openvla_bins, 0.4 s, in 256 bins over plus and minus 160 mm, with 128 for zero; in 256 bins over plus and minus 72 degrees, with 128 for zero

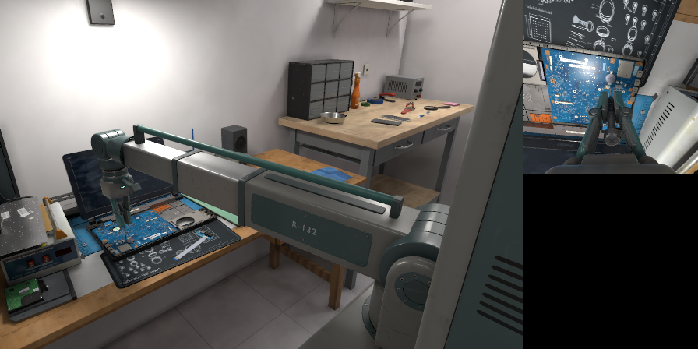R -398 132 966, 2 94 35, -60 29 -75, 10. Base. Camera 576, 1 -92 -38

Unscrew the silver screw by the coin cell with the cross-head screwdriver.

130 128 128 128 94 114 1 128 128 128
